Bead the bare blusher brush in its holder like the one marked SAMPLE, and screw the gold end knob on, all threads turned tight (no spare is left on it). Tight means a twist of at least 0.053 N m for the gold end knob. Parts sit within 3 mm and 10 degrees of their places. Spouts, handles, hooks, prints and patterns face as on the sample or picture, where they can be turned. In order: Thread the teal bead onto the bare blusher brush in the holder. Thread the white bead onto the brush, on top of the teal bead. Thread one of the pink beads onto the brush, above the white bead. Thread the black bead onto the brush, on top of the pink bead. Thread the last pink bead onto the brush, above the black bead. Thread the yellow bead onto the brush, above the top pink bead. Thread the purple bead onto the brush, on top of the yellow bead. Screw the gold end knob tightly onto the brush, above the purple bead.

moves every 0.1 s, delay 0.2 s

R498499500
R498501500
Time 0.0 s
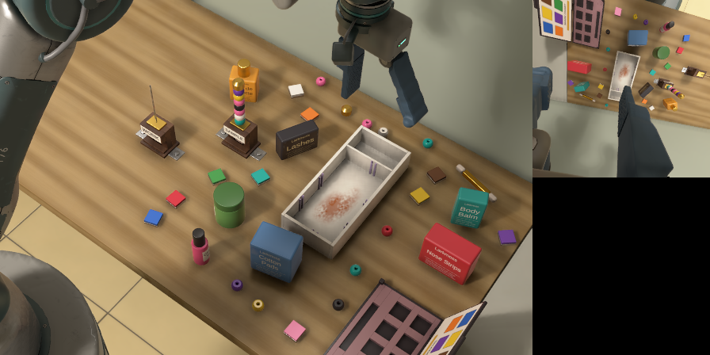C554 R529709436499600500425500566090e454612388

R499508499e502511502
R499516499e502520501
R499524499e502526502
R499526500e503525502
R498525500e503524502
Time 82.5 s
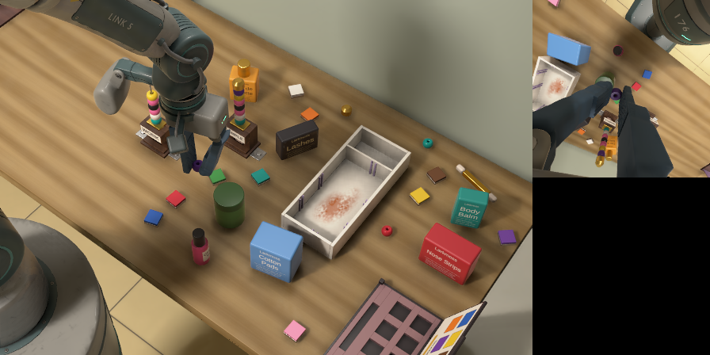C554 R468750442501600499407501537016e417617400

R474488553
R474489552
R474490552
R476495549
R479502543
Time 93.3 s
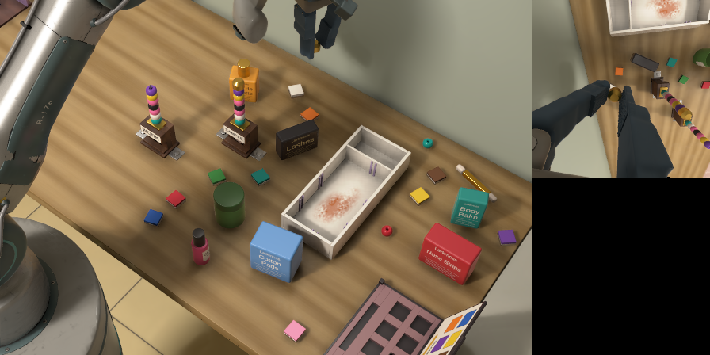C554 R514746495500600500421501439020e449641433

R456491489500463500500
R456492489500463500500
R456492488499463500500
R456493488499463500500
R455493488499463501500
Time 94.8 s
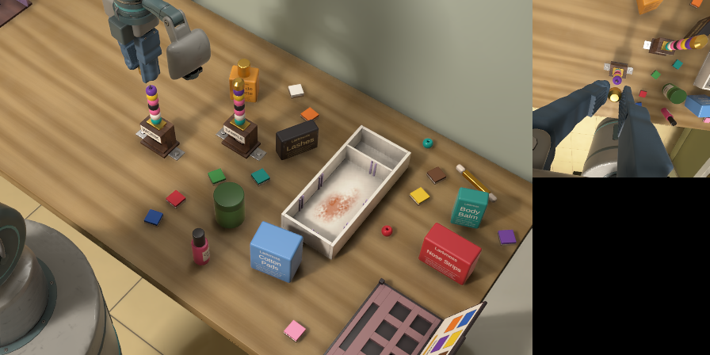C554 R451746479500600500573500432020e417621415

hold
hold
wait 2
R501499498
hold
hold
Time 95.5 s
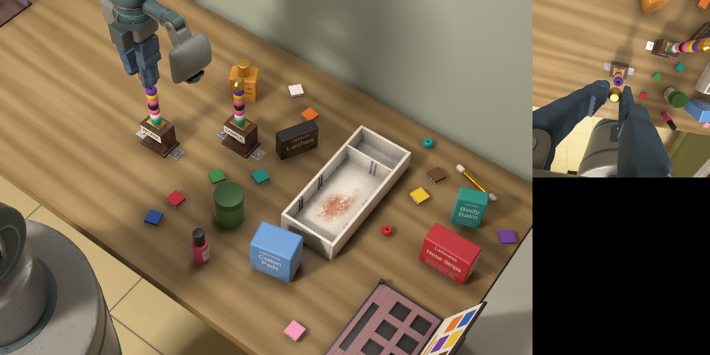C554 R451748479500600500574500433020e417621415

R500499499
hold
R500500500
R502505502
R503509504
R503510503
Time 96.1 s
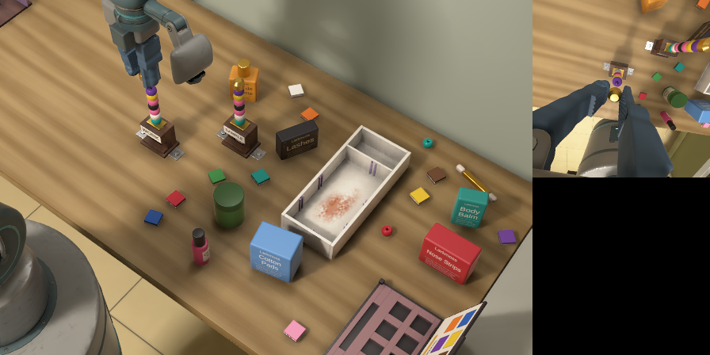C554 R451749480500600500574500433020e418621416

R501508501
R500505499
R499503499
R500502499
R500502499
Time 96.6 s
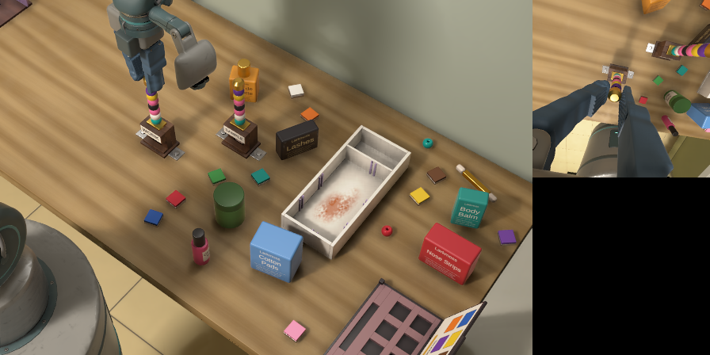C554 R452753481500600500574500433020e420623420

R500501499
R499501499
hold
R500502499
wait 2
R498501498500523501500
R496501497501545501500
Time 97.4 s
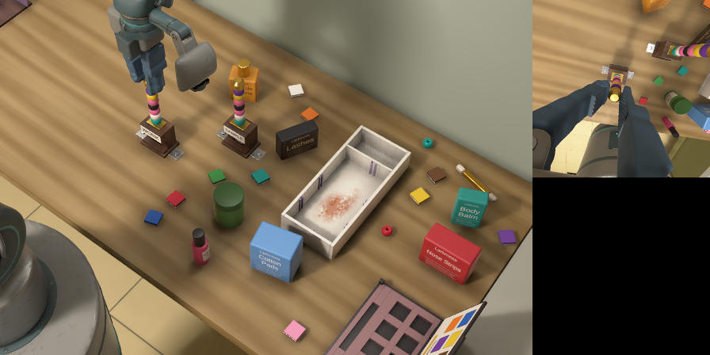C554 R452754481500600500574500433020e420623420

R494500497501557500500
R493500497500558500500
R494500498500558501500
R495500500501558501500
R495500501501558501500
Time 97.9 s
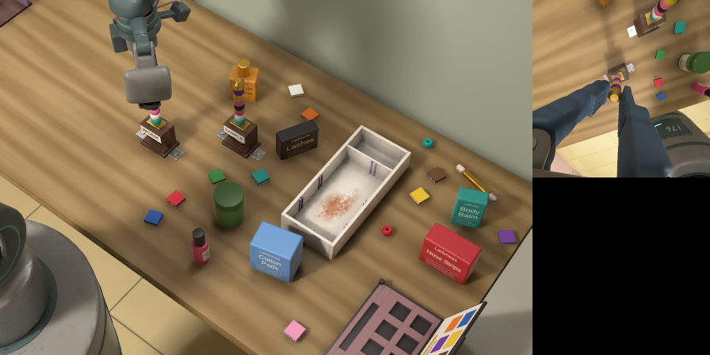C554 R450754480501600500501500400020e419623419

R495500502501558501500
R495500503501558501500
R496500503501558501500
R497500504501558500500
R499500504501558500500
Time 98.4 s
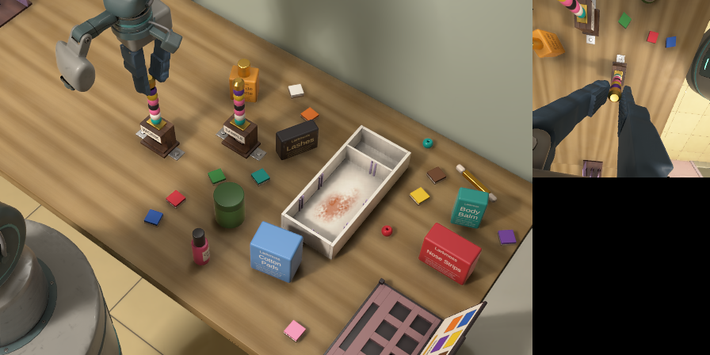C554 R448754481500600500415500447020e418623420

R500500504501558501500
R501500504501558501500
R502500504501558501500
R502500503500558500500
R503500502500558500500
